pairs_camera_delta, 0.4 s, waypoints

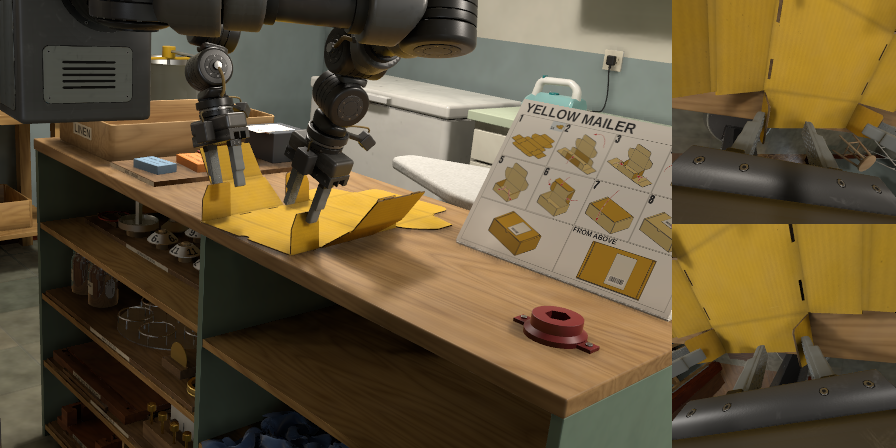R -59 -30 1398, -32 82 48, 67 55 -50, 48. L -200 -78 1518, 16 98 6, 72 -8 -69, 53. Base. Camera 454, 8 -95 -29

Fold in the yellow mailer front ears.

R: position x=-18 y=+17 z=+20 rotation rx=+5.9 ry=-1.5 rz=+6.5 grip=-42 | L: position x=+15 y=+28 z=-7 rotation rx=-5.8 ry=+1.5 rz=-6.4 grip=-47 | base forward=+0 left=+0 turn_left=+0.0
